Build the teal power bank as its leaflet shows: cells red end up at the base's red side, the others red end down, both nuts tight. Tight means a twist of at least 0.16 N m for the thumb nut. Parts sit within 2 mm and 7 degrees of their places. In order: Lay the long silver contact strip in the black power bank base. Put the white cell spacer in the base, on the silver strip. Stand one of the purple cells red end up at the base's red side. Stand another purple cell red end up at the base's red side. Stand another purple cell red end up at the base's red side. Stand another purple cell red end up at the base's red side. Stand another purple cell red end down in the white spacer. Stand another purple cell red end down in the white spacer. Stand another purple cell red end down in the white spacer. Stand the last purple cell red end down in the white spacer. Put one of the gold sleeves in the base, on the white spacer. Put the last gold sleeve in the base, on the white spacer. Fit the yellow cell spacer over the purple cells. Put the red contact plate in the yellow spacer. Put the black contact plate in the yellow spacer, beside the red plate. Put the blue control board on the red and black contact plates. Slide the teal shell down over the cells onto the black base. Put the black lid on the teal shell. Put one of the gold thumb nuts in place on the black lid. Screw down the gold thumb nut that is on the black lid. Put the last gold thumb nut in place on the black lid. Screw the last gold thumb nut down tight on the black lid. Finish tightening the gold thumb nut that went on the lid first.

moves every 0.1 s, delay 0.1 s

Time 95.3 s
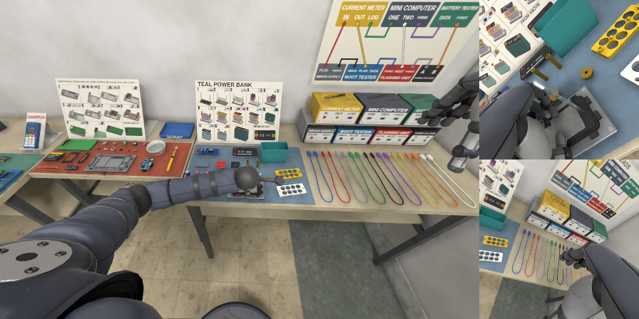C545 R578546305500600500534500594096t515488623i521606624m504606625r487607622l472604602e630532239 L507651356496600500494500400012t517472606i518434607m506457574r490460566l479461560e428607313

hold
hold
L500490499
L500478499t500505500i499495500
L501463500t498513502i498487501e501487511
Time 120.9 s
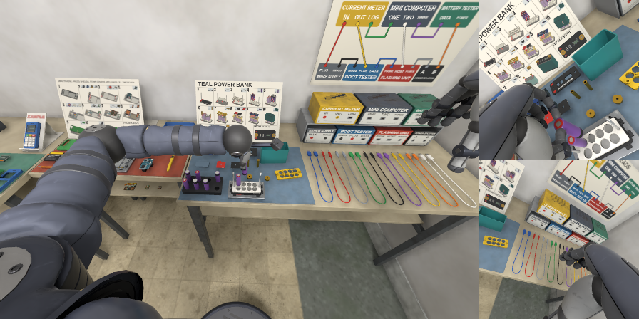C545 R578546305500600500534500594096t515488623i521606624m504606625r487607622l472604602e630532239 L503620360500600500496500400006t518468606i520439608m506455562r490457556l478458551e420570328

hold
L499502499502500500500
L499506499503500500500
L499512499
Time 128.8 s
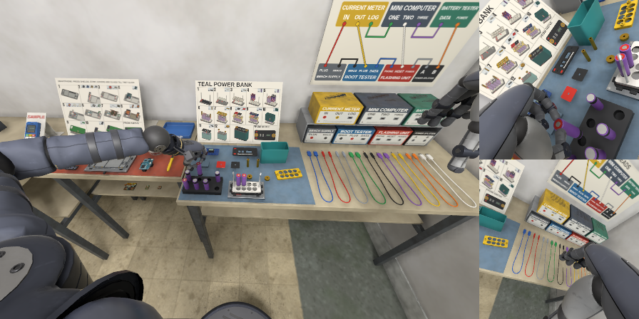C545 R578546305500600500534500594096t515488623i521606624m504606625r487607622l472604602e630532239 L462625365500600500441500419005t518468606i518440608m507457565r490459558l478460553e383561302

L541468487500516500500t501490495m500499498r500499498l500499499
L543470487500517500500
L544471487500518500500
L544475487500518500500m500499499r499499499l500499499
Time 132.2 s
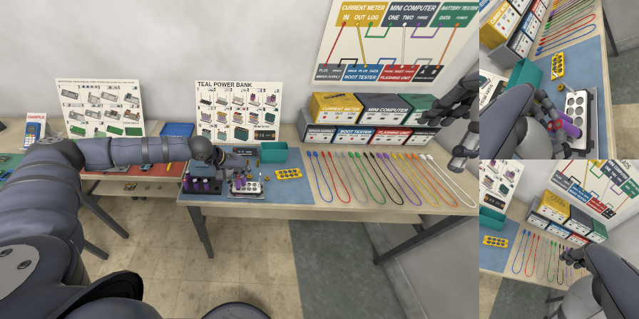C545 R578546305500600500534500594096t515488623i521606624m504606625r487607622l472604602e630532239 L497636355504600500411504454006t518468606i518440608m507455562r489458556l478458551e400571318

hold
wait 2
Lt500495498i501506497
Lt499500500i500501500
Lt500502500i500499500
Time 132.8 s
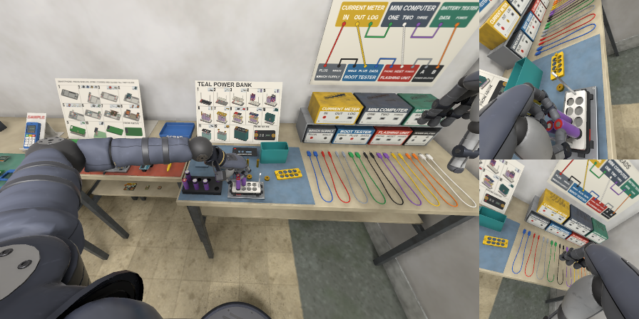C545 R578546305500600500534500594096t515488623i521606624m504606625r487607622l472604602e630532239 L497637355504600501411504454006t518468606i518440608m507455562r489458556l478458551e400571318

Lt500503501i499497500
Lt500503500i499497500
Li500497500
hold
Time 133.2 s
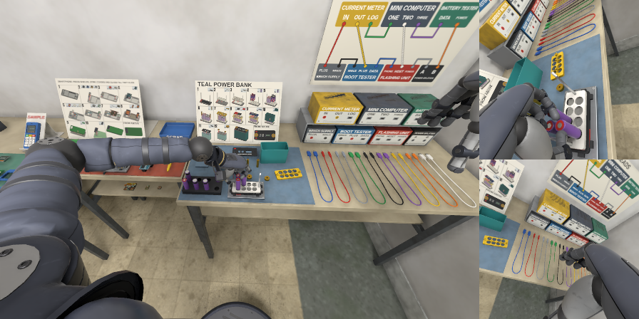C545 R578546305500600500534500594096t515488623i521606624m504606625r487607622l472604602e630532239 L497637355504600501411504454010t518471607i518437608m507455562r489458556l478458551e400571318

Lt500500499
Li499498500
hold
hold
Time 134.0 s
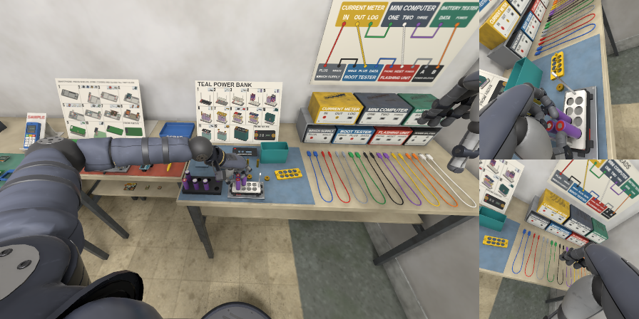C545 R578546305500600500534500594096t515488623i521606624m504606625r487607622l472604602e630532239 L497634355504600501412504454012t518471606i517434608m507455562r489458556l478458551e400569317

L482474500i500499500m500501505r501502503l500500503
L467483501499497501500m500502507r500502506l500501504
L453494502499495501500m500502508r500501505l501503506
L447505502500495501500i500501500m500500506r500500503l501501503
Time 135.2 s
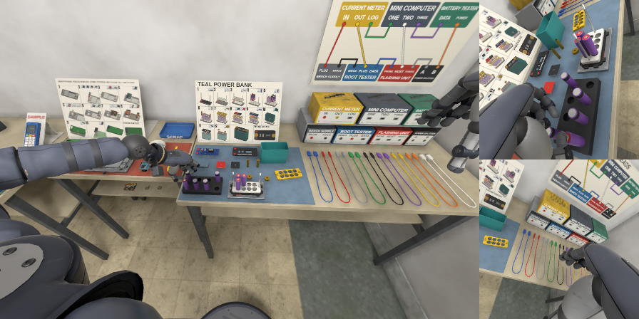C545 R578546305500600500534500594096t515488623i521606624m504606625r487607622l472604602e630532239 L447635357500600500421500439012t518472606i517434608m507457574r490460566l478460559e375559290

L498501500
hold
hold
L500504500
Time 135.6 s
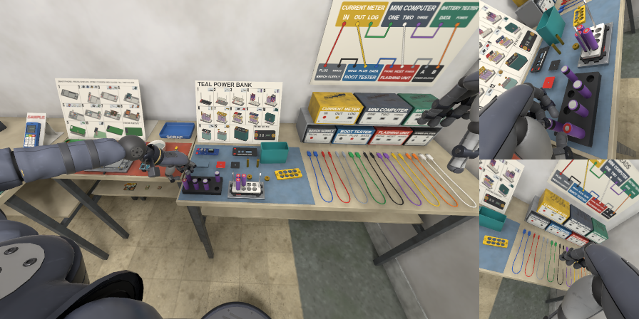C545 R578546305500600500534500594096t515488623i521606624m504606625r487607622l472604602e630532239 L446636357500600500421500439012t518472606i517434608m507457574r490460566l479461559e375559290

L500509500
L500512500
L501512500
L501510500
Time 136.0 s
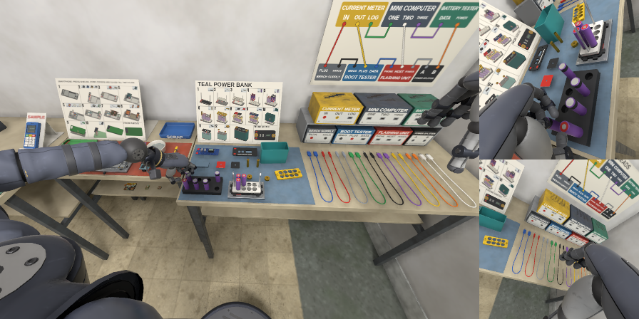C545 R578546305500600500534500594096t515488623i521606624m504606625r487607622l472604602e630532239 L446639357500600500421500439012t518472606i517434608m507457574r490460566l479461559e376560291

L500507500
hold
hold
Lt500496501i501504500
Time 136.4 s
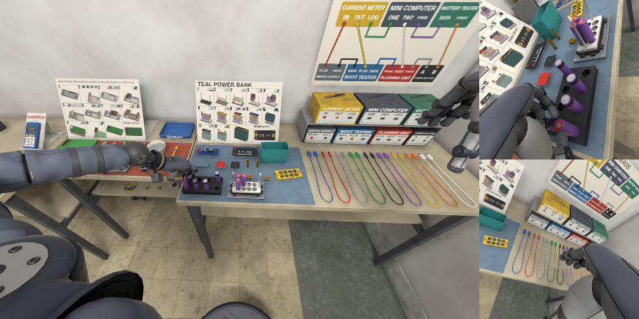C545 R578546305500600500534500594096t515488623i521606624m504606625r487607622l472604602e630532239 L446642357500600500421500439012t518472606i517434608m507457574r490460566l479461559e376561292

Li501505500
Lt500496500i501505500
Lt500497500i500505500
Lt500501499i500502499
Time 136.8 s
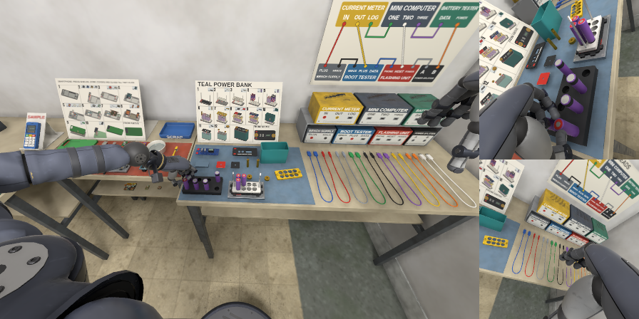C545 R578546305500600500534500594096t515488623i521606624m504606625r487607622l472604602e630532239 L446642357500600500421500439007t518469607i518438608m507457574r490460566l479461559e376561292

Lt500497498i501505497m500500498r500499498l500500499
Lt501492496i502508495m500500497r500500497l500500497
Lt501490495i502509495m500500497l501500497
Lt501489495i501510495m500500497r500500497
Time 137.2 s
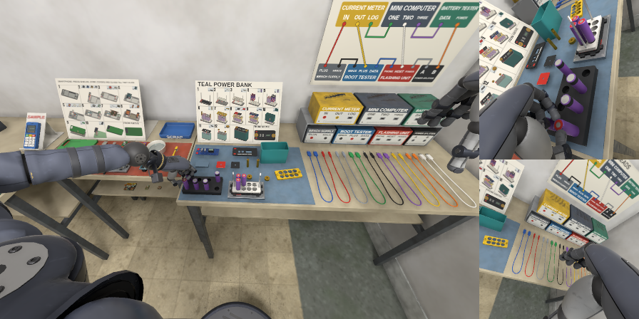C545 R578546305500600500534500594096t515488623i521606624m504606625r487607622l472604602e630532239 L446642357500600500421500439006t518469606i519440607m507457572r490460565l479461558e376561292

L500499500i501511495m500500497r500500497l501499498
L500492500m500500497l500500498
L501481500m500500497r500500497l500500498
L504467500m500500497l500500498
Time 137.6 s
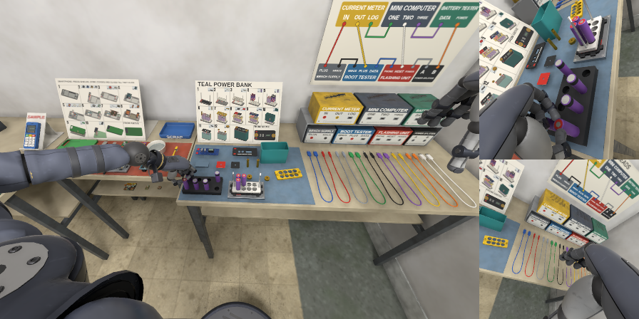C545 R578546305500600500534500594096t515488623i521606624m504606625r487607622l472604602e630532238 L446641357500600500421500439005t518468606i518440608m507457568r490460561l479460555e376560291

L509456499
L519456498500499500500m500500497r500499497l500499498
L530461498500498500500
L541469498500498500500e511501521
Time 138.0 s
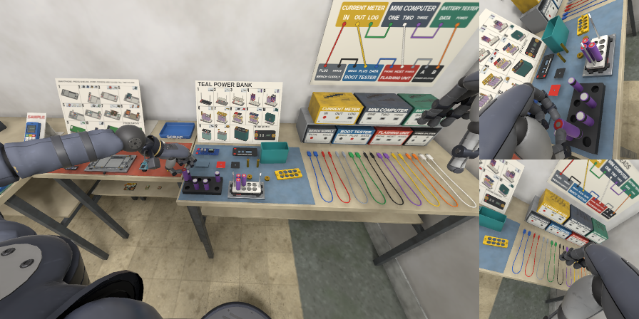C545 R578546305500600500534500594096t515488623i521606624m504606625r487607622l472604602e630532239 L450625357500600500421500439005t518468606i518440608m507457565r490460559l479460553e375558290

L546476499500498500500m500499499r500499499l500499499e516502527
L548481498500498500500e520501531
L549485497500498500500e525504533
L550487497500498500500m500499499r499499499l500499499e528504534
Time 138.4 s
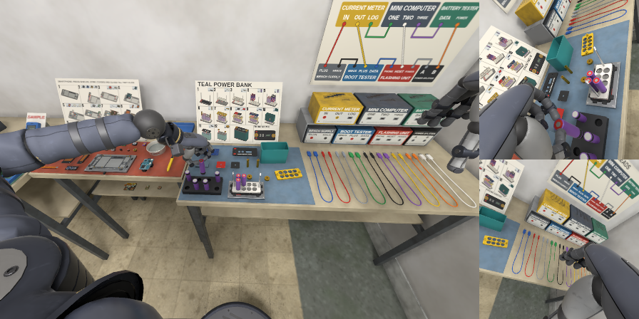C545 R578546305500600500534500594096t515488623i521606624m504606625r487607622l472604602e630532238 L469614356500600500423500436005t518468606i518440608m507456563r490459557l478459551e381558300

L551490497500497499500e532504534
L550496498
L548503498500498500500
L538515498
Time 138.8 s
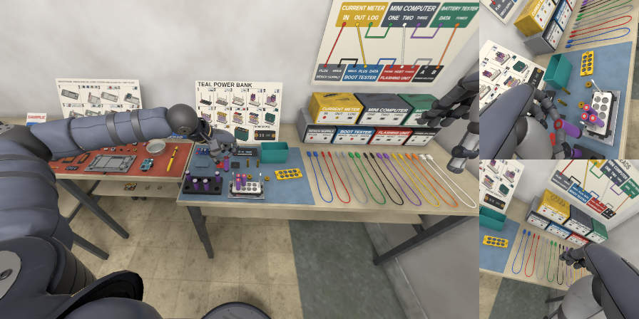C545 R578546305500600500534500594096t515488623i521606624m504606625r487607622l472604602e630532239 L490610355500600500425500434006t518468606i518440608m507455562r490458556l478458551e395560315

L527523498500499500500
L514522498
L505516499
L500508500
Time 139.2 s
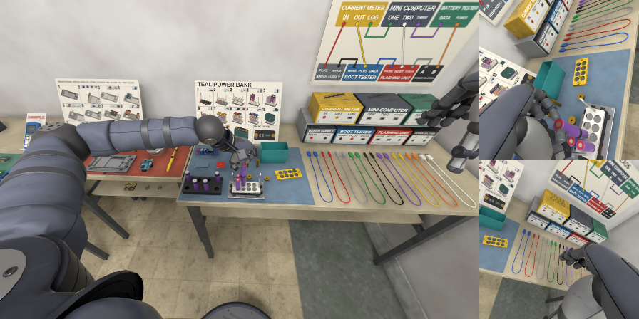C545 R578546305500600500534500594096t515488623i521606624m504606625r487607622l472604602e629532238 L502618354500600500426499432006t518468606i518440608m507455562r490458556l478458551e405565322

hold
hold
L499503500500500498500
L499506500500500497500
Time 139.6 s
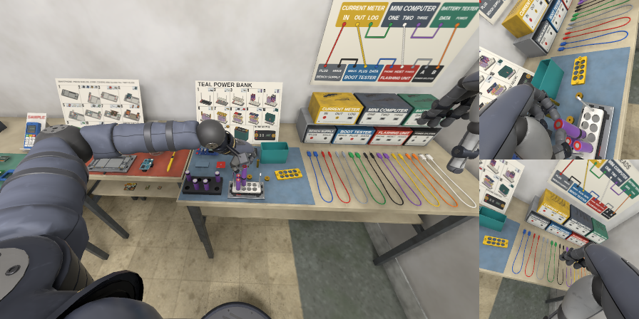C545 R578546305500600500534500594096t515488623i521606624m504606625r487607622l472604602e630532239 L503620355500600500426500432006t518468606i518440608m507455562r490458556l478458551e406566322

L498512500
L499517500500500499500
L500523500500500499500e500506499
L500524499
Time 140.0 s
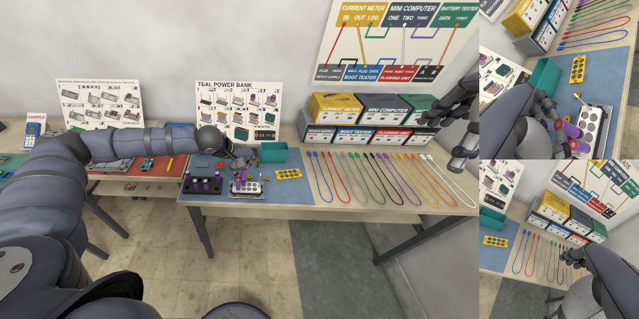C545 R578546305500600500534500594096t515488623i521606624m504606625r487607622l472604602e630532239 L503626355503600500426502432006t518468606i518440608m507455562r490458556l478458551e405569321

L500520499
L500514499
L500507500
hold
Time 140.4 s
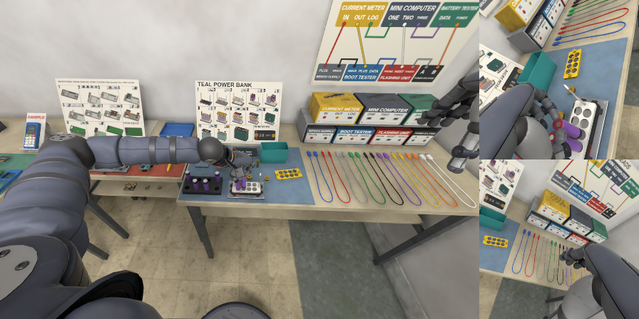C545 R578546305500600500534500594096t515488623i521606624m504606625r487607622l472604602e630532238 L502633354503600500426502432006t518468606i518440608m507455562r490458556l478458551e405572320

hold
hold
L500501500
L500504500
L500506500
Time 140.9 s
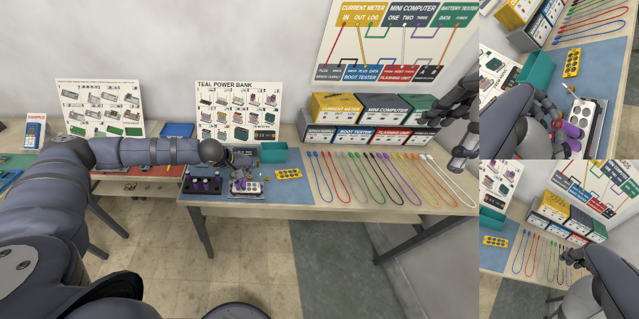C545 R578546305500600500534500594096t515488623i521606624m504606625r487607622l472604602e630532239 L502634355503600500426502432006t518468606i518440608m507455562r490458556l478458551e405572320

L500506500
L500505500
L500504500
hold
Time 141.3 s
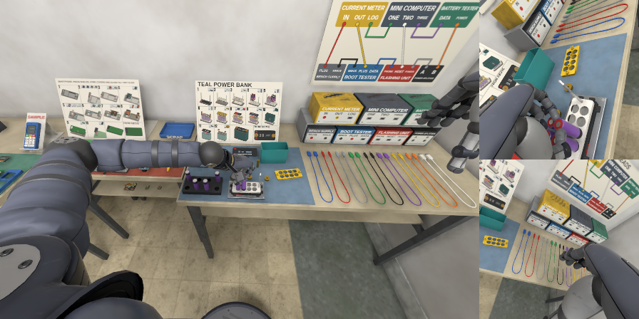C545 R578546305500600500534500594096t515488623i521606624m504606625r487607622l472604602e630532239 L503637355504600500426502432006t518468606i518440608m507455562r490458556l478458551e405573320

L499501500
hold
hold
hold
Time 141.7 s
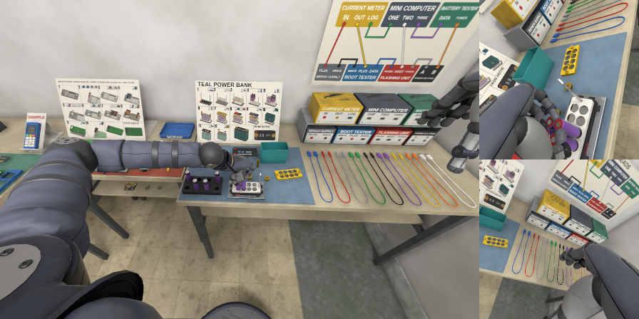C545 R578546305500600500534500594096t515488623i521606624m504606625r487607622l472604602e630532239 L502637355503600500426502432006t518468606i518440608m507455562r490458556l478458551e405574320

Lt500491496i502512493r500499500
Lt500494497i501507496
Lt500499500i500501500r500500499
Lt500501500i500499500r500501500
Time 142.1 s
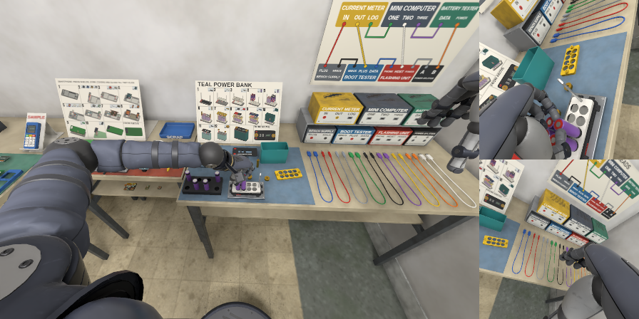C545 R578546305500600500534500594096t515488623i521606624m504606625r487607622l472604602e630532239 L502637355503600500426502432006t518468606i518439608m507455562r490457556l478458551e405574320

Lt500503500i500497500
Lt500504500i500497499
hold
Lt500501500i499498500m500500501r500500501l500500501
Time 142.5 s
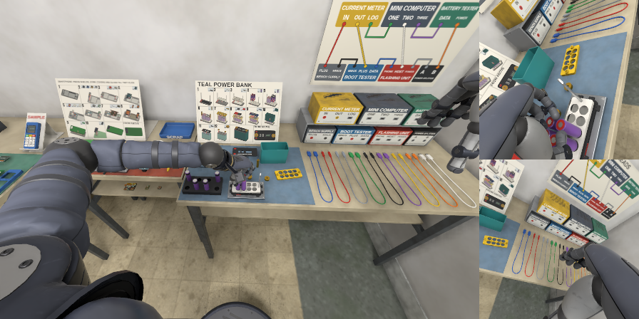C545 R578546305500600500534500594096t515488623i521606624m504606625r487607622l472604602e630532239 L502637355503600500426502432011t518471606i518436608m507455562r490458556l478458551e405573320

Lm500501505r500501502l500502504
Li500499500m500501506r500499504l500501503
Lm500501505r500499504
Lr500500503l501500502
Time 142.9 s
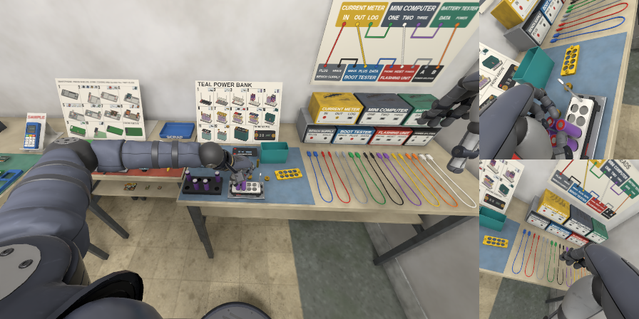C545 R578546305500600500534500594096t515488623i521606624m504606625r487607622l472604602e630532239 L502637355503600500426502432011t518472606i517435608m507456567r490459559l478459554e405573320

Lm500500503r500502503
Lm500500504r500502503l501502503
L500497500m500500504r500501503l501502503
L500488500m500500503
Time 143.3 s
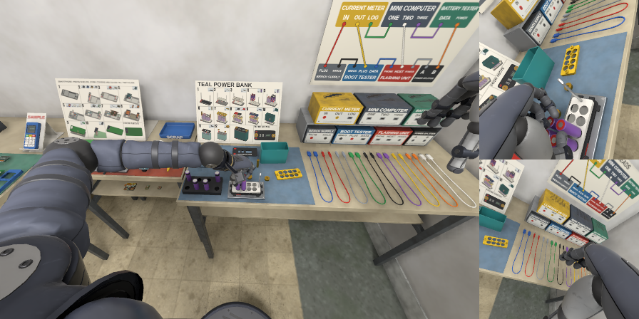C545 R578546305500600500534500594096t515488623i521606624m504606625r487607622l472604602e630532239 L502637355503600500426502432011t518472606i518435608m507456571r490460563l479460556e405573320

L497479501500498500500t500501500i500499500r500500502l500500502
L491473504500496500500r500500502
L482475508500492501500l500500502
L472486512500487501500
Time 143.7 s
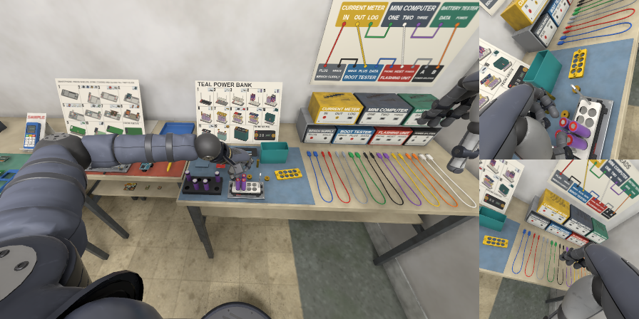C545 R578546305500600500534500594096t515488623i521606624m504606625r487607622l472604602e630532239 L500628356503600500429503429012t518472606i518434608m507456574r490460565l479461559e403570320

L467498515500484501500
L465507516499482501500e486496490
L466512516499482502500
L468516515500484502500m500500501
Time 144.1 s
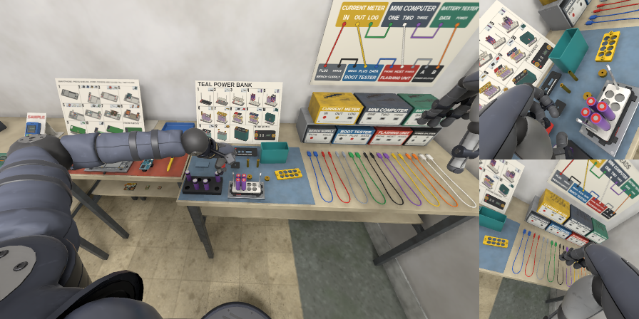C545 R578546305500600500534500594096t515488623i521606624m504606625r487607622l472604602e630532239 L486628362502600500449501414013t518472606i518434608m507456574r490460566l479461560e397568315

L474518512500488501500
L484516507500493501500
L493512503
L498507500
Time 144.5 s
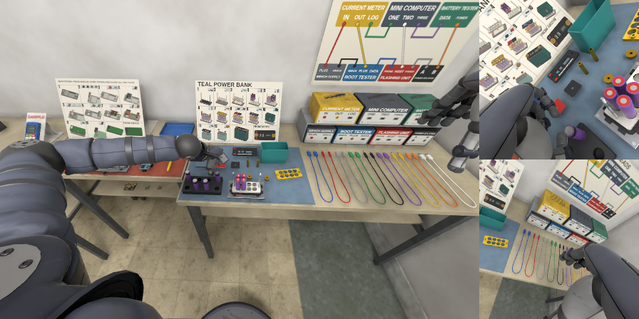C545 R578546305500600500534500594096t515488623i521606624m504606625r487607622l472604602e630532239 L476635366500600500462500408013t518472606i518434608m507456574r490460566l479461560e394569312

hold
hold
L500499500
hold
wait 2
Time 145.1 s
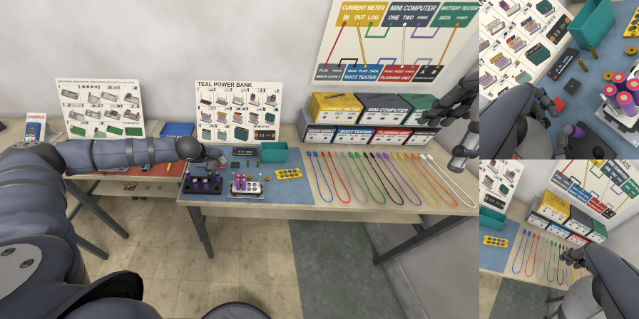C545 R578546305500600500534500594096t515488623i521606624m504606625r487607622l472604602e630532239 L476635366500600500462500408013t518472606i518434608m507456574r490460566l479461560e394569312

hold
L501504500
L500509500
L500512500
L500512500
L500510500
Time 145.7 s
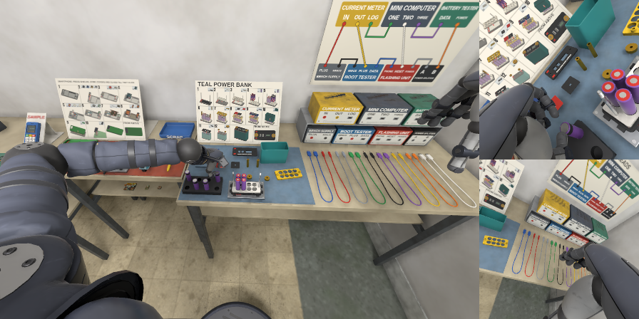C545 R578546305500600500534500594096t515488623i521606624m504606625r487607622l472604602e630532239 L476638367500600500462500408013t518472606i518434608m507456574r490460566l479461560e394571313

L500507500
L500504500
hold
hold
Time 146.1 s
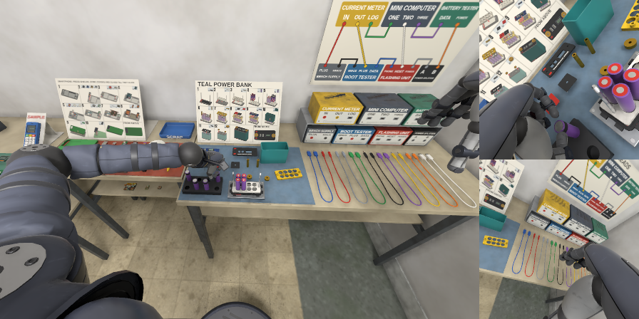C545 R578546305500600500534500594096t515488623i521606624m504606625r487607622l472604602e630532239 L476642367500600500462500408013t518472606i518434608m507456574r490460566l479461560e395572313

Lt500496500i500504500
Lt500495500i500505500
hold
Li501505500
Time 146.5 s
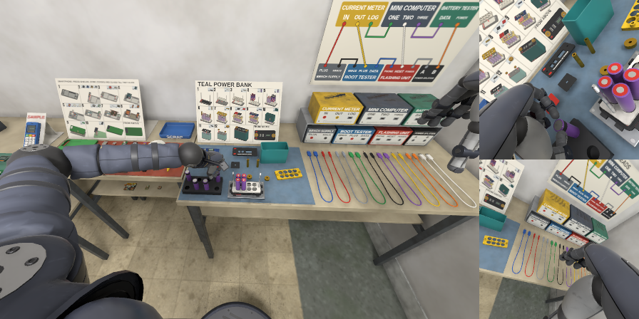C545 R578546305500600500534500594096t515488623i521606624m504606625r487607622l472604602e630532239 L476642367500600500462500408008t518470606i518436608m507456574r490460566l479461560e395572313

Lt500501499i501502499
Lt500497497i501505497m500500498r500499498l500499498
Lt500492495i501508495m500500497r500500497l501500497
Lt501490496i501509496m500500497l501500497
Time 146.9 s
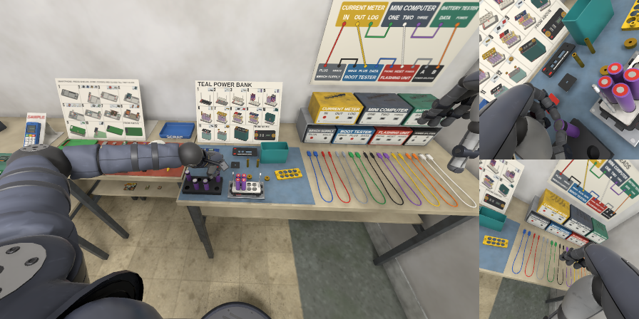C545 R578546305500600500534500594096t515488623i521606624m504606625r487607622l472604602e630532239 L476642367500600500462500408006t518469606i518439607m507456573r490460565l479461559e395572313

Lt501490496i502510496m500500497r500500497l501499497
L500498499m500500497r500500497l501500497
L500490499t501489495i502511495m500500497l500500498
L501478500500499500500m500500497r500500497l500500498
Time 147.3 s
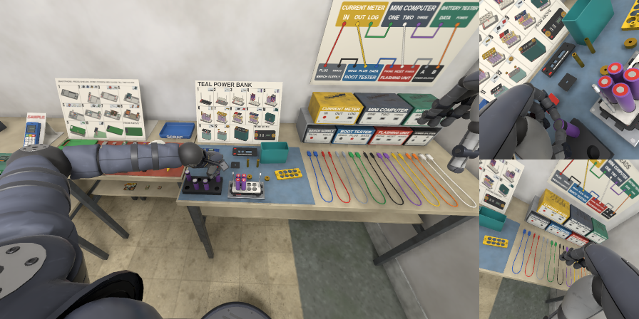C545 R578546305500600500534500594096t515488623i521606624m504606625r487607622l472604602e630532239 L476641366500600500462500408005t518468606i519439608m507456570r490460561l479460555e394572312

L503463499
L506452498500499500500m500500497r500499497l500499498e499482503
L514449495500497500500e505483508
L523453491500494500500m500500497r500499498l500499498e516488515
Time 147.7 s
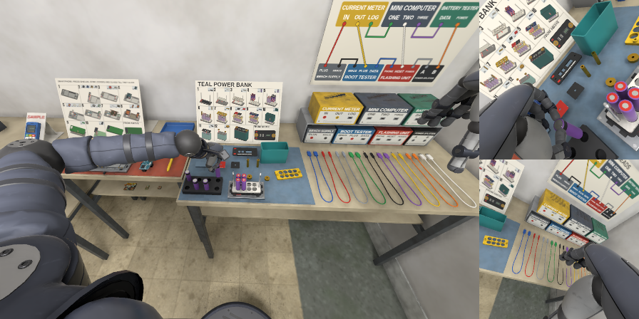C545 R578546305500600500534500594096t515488623i521606624m504606625r487607622l472604602e630532239 L477628366500600500463500407005t518468606i518440608m507456567r490460559l479460553e394567313

L535464487500491500500e529494523
L545475485500488500500e542499529
L551490483499486500500m500499498r499499499l500499499e554504531
L552501483500485500500e558508528
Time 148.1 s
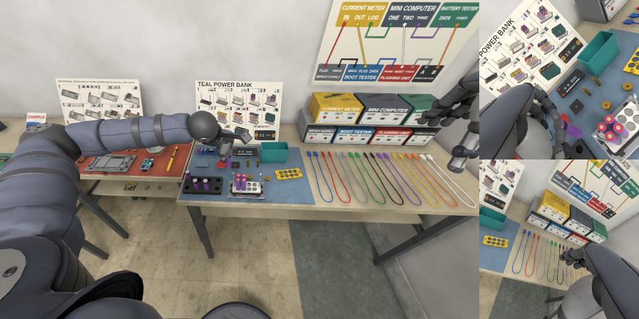C545 R578546305500600500534500594096t515488623i521606624m504606625r487607622l472604602e630532239 L491612361500600501475501403005t518468606i518439608m507456564r490459557l478459551e405564322

L546511484500487500500e556511521
L538517487500490501500t501490495r500498499e547512514
L523518491500494500500
L510515496
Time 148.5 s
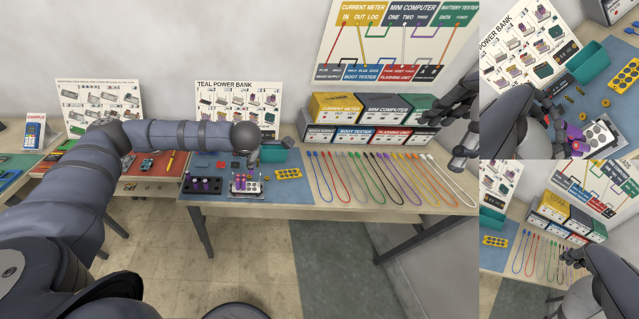C545 R578546305500600500534500594096t515488623i521606624m504606625r487607622l472604602e629532239 L510615355500600500494500400005t518468606i518440608m507455562r490458556l478458551e427568331

L501509499
L499503500500500500500
hold
hold
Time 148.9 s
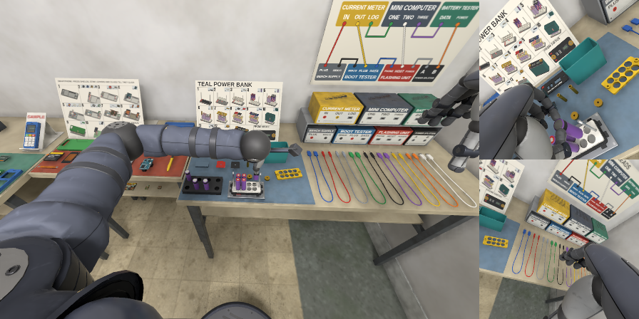C545 R578546305500600500534500594096t515488623i521606624m504606625r487607622l472604602e630532239 L513619354500600500496500400005t518468606i518440608m507455562r490457556l478458551e431571331

L500502499501500500500
L500506498502500500500
L499512499502500500500
L500517499
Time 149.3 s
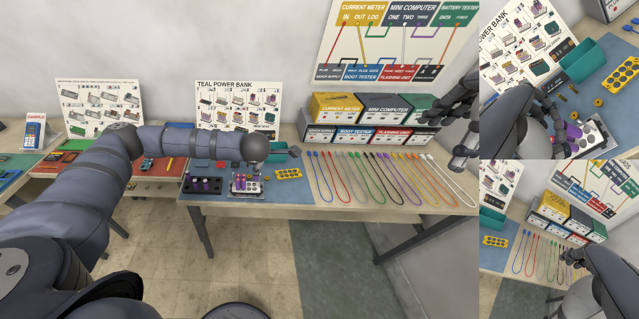C545 R578546305500600500534500594096t515488623i521606624m504606625r487607622l472604602e630532239 L513620354500600502496502400005t518468606i518440608m507455562r490457556l478458551e431571331

L500522500
L500525500
L500521500
L500514500
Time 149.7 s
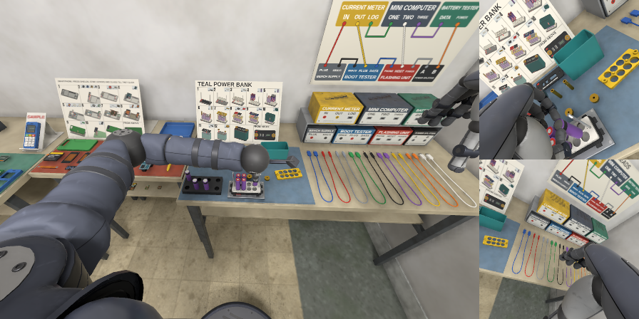C545 R578546305500600500534500594096t515488623i521606624m504606625r487607622l472604602e630532239 L513629354500600502496502400005t518468606i518440608m507455562r490457556l478458551e431576330

hold
L500501499
hold
hold
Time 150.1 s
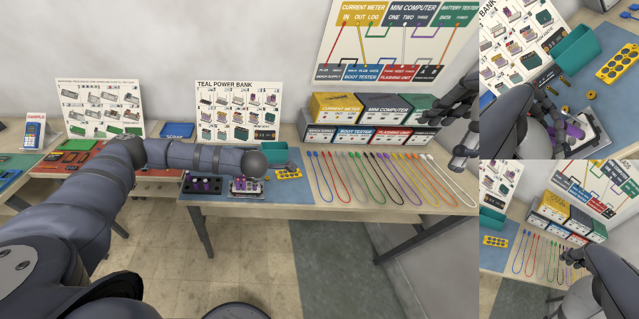C545 R578546305500600500534500594096t515488623i521606624m504606625r487607622l472604602e630532239 L513633354500600502496502400005t518468606i518440608m507455562r490457556l478458551e431578329

L500503500
L500506500e500499500
L499507500
L500506500501500499500
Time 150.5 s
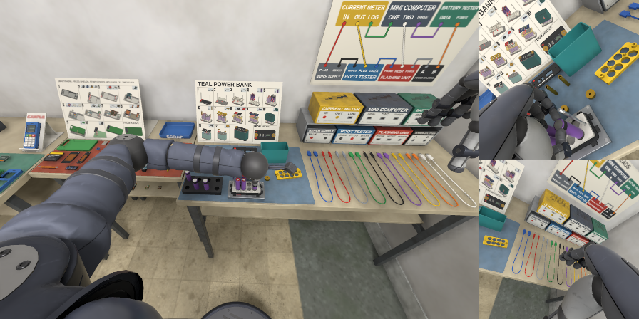C545 R578546305500600500534500594096t515488623i521606624m504606625r487607622l472604602e630532239 L513634354500600502496502400005t518468606i518440608m507455562r490457556l478458551e431578329

L500507499
L500506500
hold
L500501500
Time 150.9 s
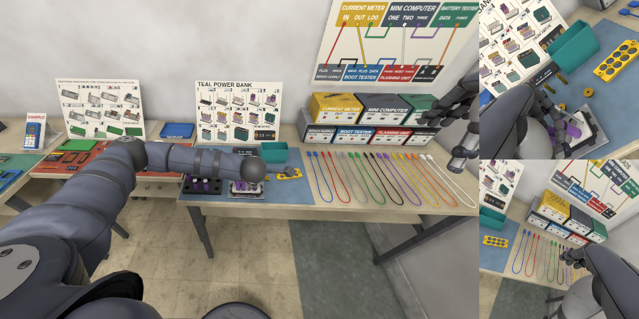C545 R578546305500600500534500594096t515488623i521606624m504606625r487607622l472604602e630532239 L513638354501600503496503400005t518468606i518440608m507455562r490457556l478458551e431580329

hold
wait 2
Lt501492497i502508496
Lt500497499i500503499
Lt500501500i500499500
